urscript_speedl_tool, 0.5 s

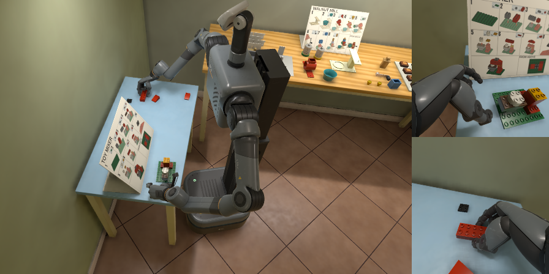R -311 1309 1362, -7 90 -43, -95 7 30, 15, tips 16 24 124, 25 66 125, 6 44 73, -13 40 65. L -137 1263 670, 4 76 64, 99 -12 8, 45, tips 17 -4 122, 27 -88 123, 6 -44 75, -13 -40 67. Base. Camera 1328, 6 79 62, 100 -7 0

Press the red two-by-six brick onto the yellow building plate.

speedl(in_tool([0.083, -0.046, -0.092, 0.00, 0.00, 0.00]), a=5) # right
rq_move(255) # right
set_thumb([0.003, 0.012, -0.003]) # right
set_index([0.000, -0.011, -0.004]) # right
set_middle([0.000, 0.000, -0.008]) # right
set_ring([0.000, 0.000, -0.008]) # right
speedl(in_tool([0.000, 0.000, 0.000, 0.00, 0.00, 0.00]), a=5) # left
rq_move(134) # left
set_thumb([0.000, 0.000, 0.000]) # left
set_index([0.000, 0.000, 0.000]) # left
set_middle([0.000, 0.000, 0.000]) # left
set_ring([0.000, 0.000, 0.000]) # left
set_base([0.000, 0.000, 0.000])
